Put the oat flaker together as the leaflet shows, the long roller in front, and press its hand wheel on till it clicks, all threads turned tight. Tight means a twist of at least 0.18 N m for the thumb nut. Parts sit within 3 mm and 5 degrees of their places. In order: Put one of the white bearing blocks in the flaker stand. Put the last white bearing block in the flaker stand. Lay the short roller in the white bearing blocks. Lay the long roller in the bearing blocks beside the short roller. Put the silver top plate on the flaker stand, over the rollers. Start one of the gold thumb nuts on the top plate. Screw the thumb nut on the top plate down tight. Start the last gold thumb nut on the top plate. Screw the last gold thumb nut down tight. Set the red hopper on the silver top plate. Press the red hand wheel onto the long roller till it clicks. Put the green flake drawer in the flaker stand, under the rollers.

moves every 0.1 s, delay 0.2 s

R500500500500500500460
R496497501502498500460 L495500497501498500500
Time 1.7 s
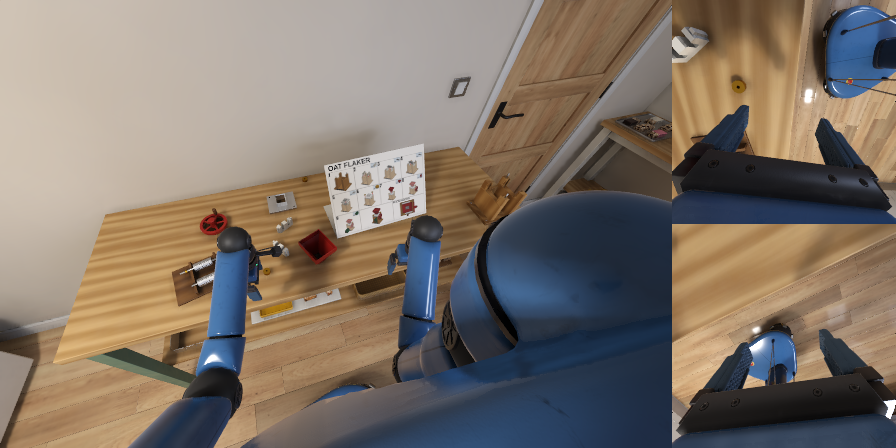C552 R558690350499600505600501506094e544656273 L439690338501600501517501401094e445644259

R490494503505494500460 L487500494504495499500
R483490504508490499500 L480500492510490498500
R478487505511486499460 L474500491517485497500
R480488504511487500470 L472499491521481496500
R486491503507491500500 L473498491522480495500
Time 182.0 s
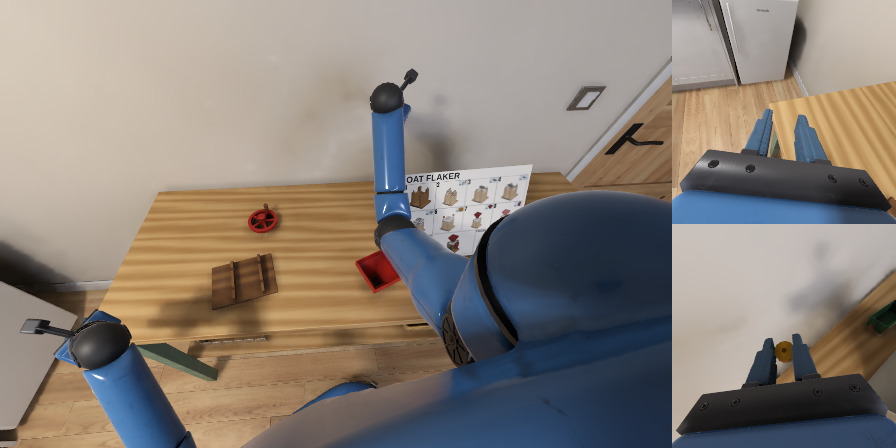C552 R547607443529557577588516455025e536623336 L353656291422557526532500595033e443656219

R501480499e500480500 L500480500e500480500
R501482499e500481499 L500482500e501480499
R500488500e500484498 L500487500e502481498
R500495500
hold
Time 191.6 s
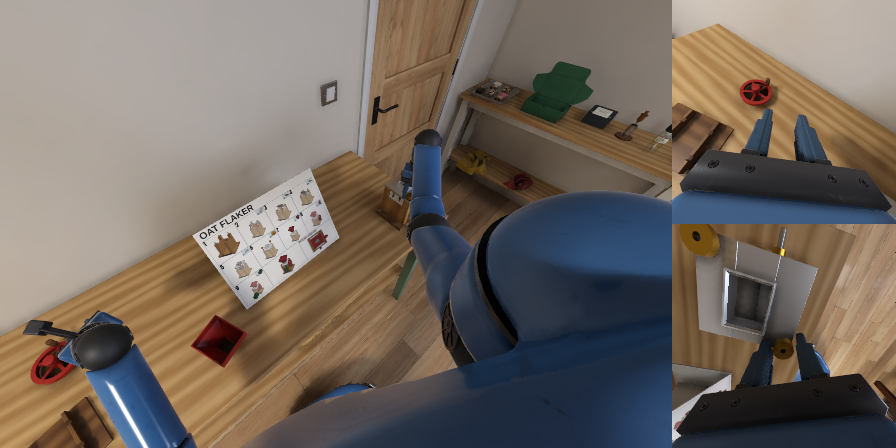C552 R569671414500600500592500462034e555621336 L353657291422557526532500595033e444656218

hold
hold
R501499500500512500494
R501499500500534500500
R501499500501550500500
R501499500500555500500
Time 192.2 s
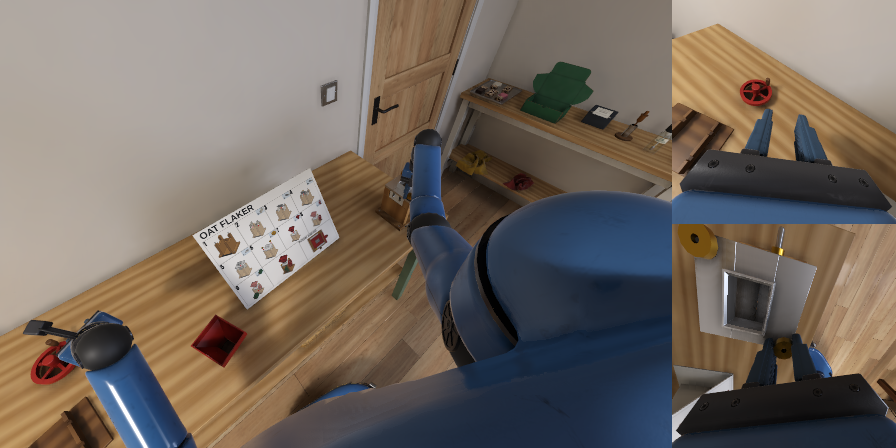C552 R568671415500600500586500449024e555621336 L353657291422557526532500595033e444656218

R501499500500555500500
R501499500500555500500
R501499500500555500500
R501499499500555500500
R501499499500555500500
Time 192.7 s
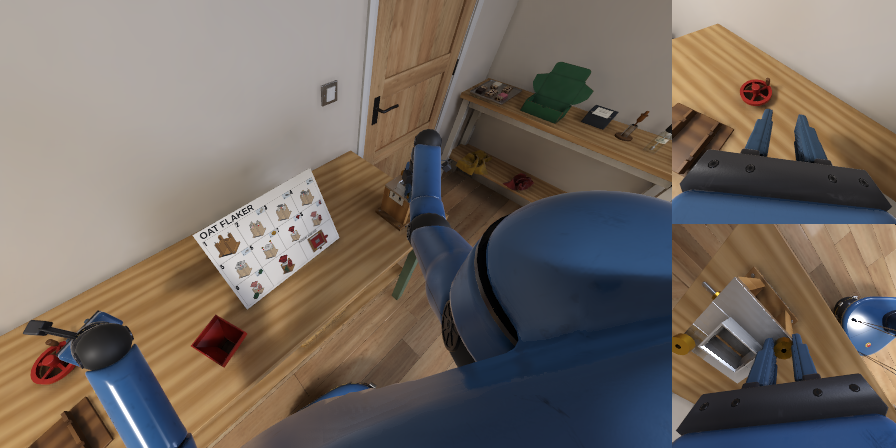C552 R568671415500600500510500401024e555621336 L353657291422557526532500595033e444656218

R501499499500555500500
R501499499500555500500
R501499499500555500500
R501499499500555500500
R501499499500555500500
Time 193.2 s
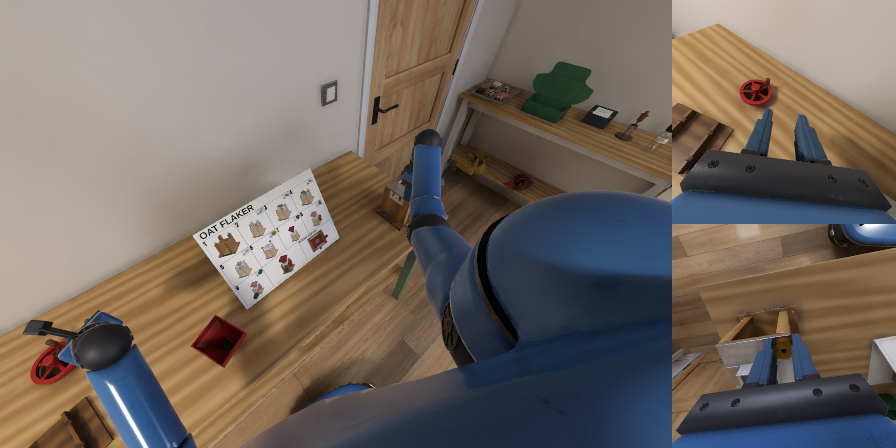C552 R568671415500600500414500450024e555621336 L353657291422557526532500595033e444656218

R501499499500555500500
R501499499500555500500
R501499499500555500500
R501499499500555500500
R501499499500555500500
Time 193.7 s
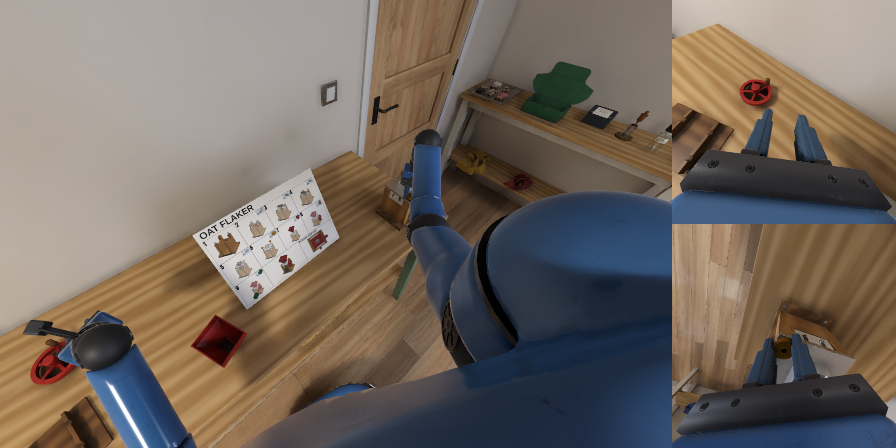C552 R569671415500600500408500540024e555621336 L353657291422557526532500595033e444656218

R500499499500555500500
R500499499500555500500
R500499499500555500500
R500499499500555500500
R500499499500555500500
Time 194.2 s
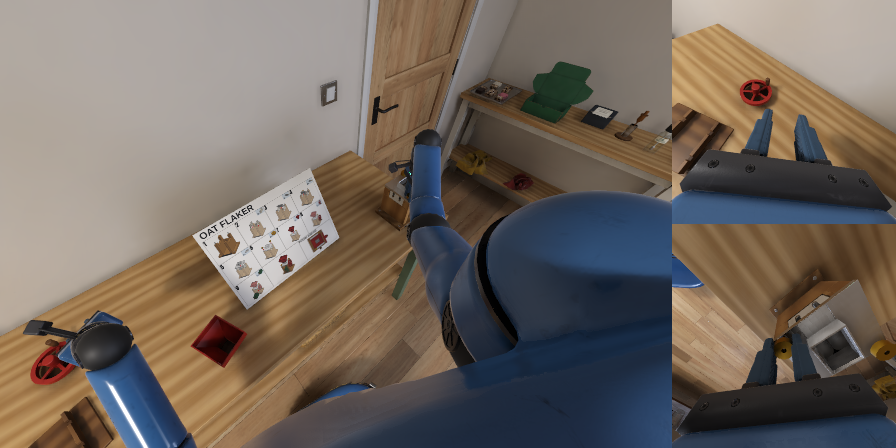C552 R568671414500600500499500600024e555621336 L353657291422557526532500595033e444656218

R501498499500555500500
R501498500500555500500
R501498500501555500500
R500498500501555500500
R500498500500542500500
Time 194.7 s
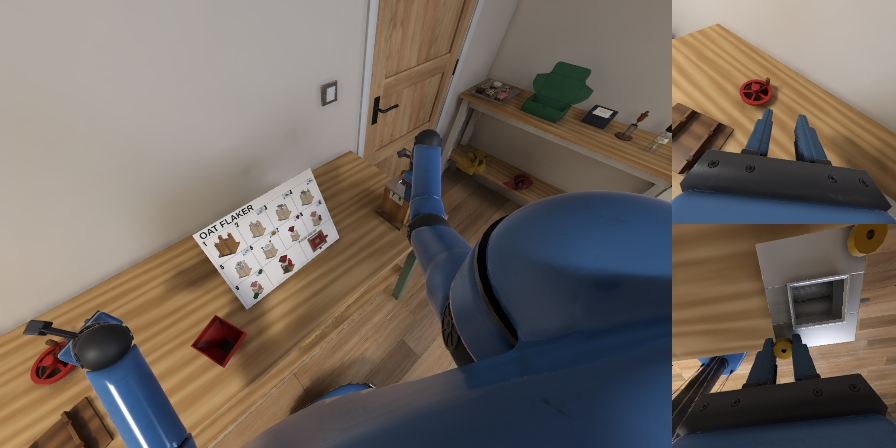C552 R569671414500600500586500551024e555621336 L353657291422557526532500595033e444656218

R501498500500521500500
hold
hold
hold
R501498500500499500510
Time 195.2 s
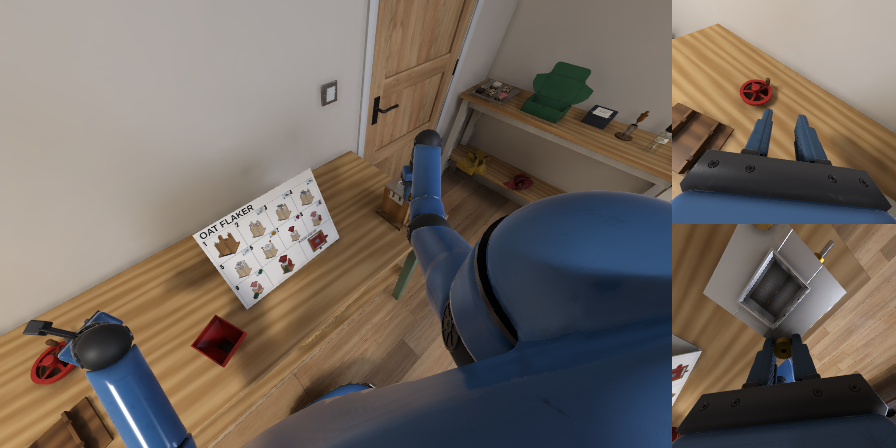C552 R569671414500600500600500504024e555621336 L353657291422557526532500595033e444656218

R501498500500499500507
hold
hold
R500500499500500500500
hold
R499500500500488500500
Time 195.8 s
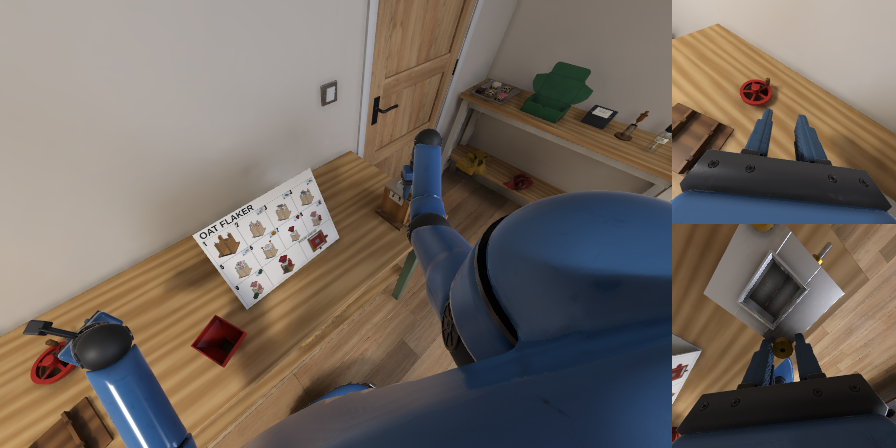C552 R569670415500600500600500505031e555621336 L353657291422557526532500595033e444656218

R499500500500467500500
R500500499500454500500
R500500499500450500500
R500500500500449500500
R500500500500448500500
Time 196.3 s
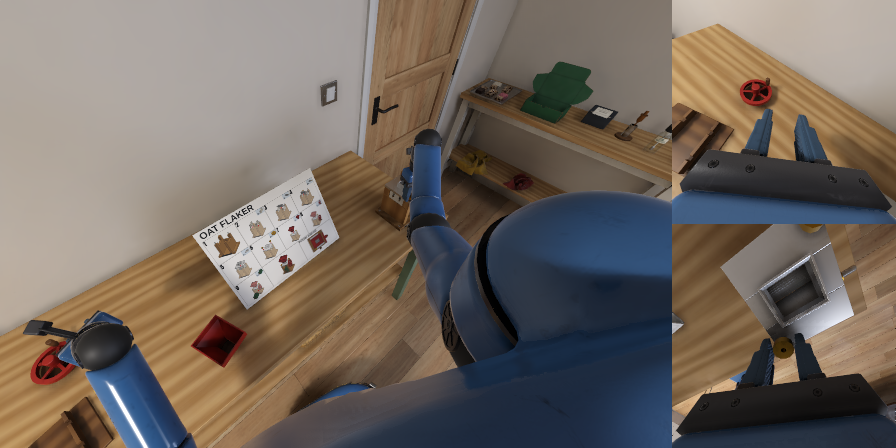C552 R569670415500600500590500545031e555621336 L353657291422557526532500595033e444656218

R500500500500448500500
R500500500500449500500
R500499500500449500500
R500499499500449500500
R500499499500449500500
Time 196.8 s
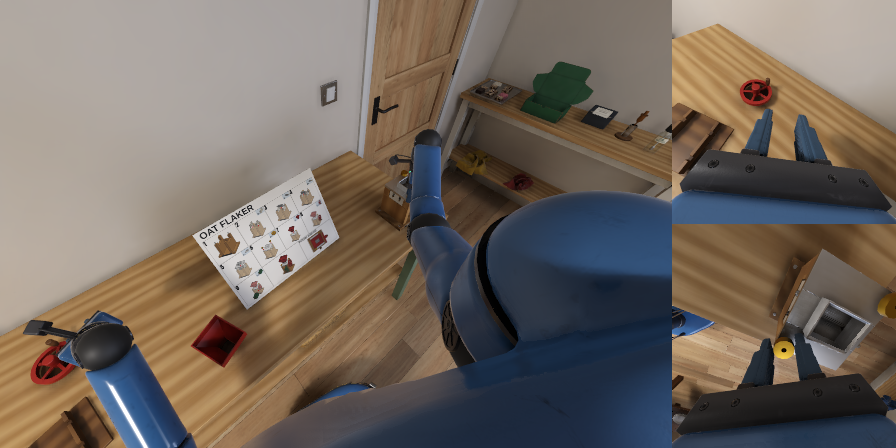C552 R569671415500600500513500599031e555621336 L353657291422557526532500595033e444656218

R500500500500448500500
R500500500500448499500
R500500500500449499500
R500500500500449500500
R500499500500449500500
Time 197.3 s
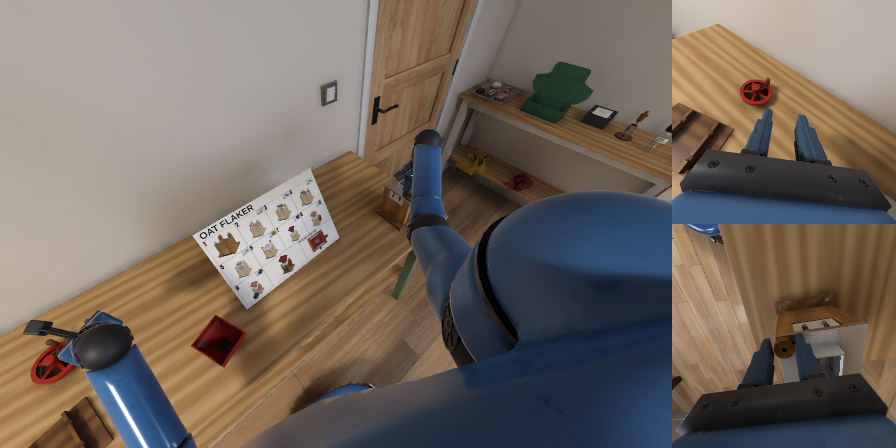C552 R569670415500600500425500566031e555621336 L353657291422557526532500595033e444656218

R500499499500449500500
R500500499500448500500
R501500500500448500500
R500500500500449499500
R500499500500449499500
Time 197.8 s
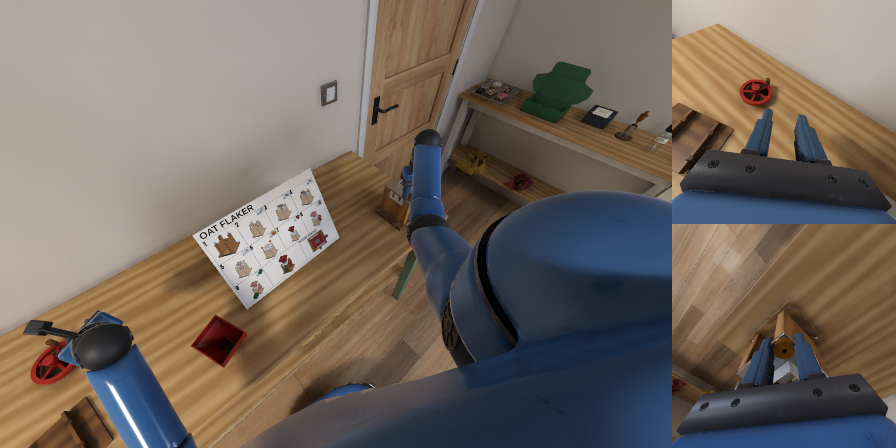C552 R568670415500600501403500475031e555621336 L353657291422557526532500595033e444656218

R500500500499449500500
R500500500500449500500
R500499500500449500500
R500499499500449500500
R500499499500448500500
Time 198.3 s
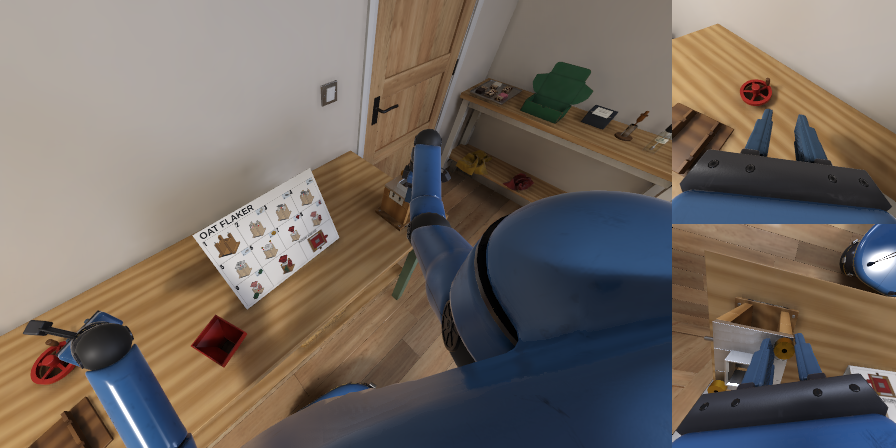C552 R569671415500600500466500406031e555621336 L353657291422557526532500595033e444656218

R500500500500448500500
R500500500500449500500
R500500500500449500500
R500500500500449500500
R500499500501460500500
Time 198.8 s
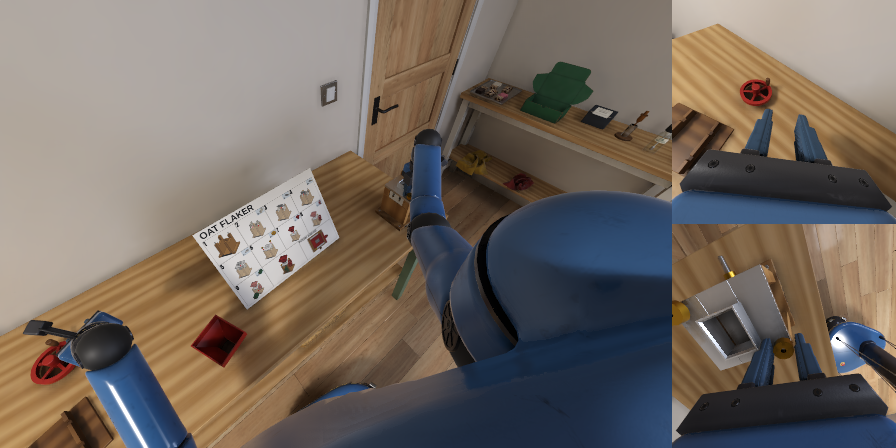C552 R569670415500600500559500419031e555621336 L353657291422557526532500595033e444656218

R500499500501481500500
hold
hold
R500500500500500500489
hold
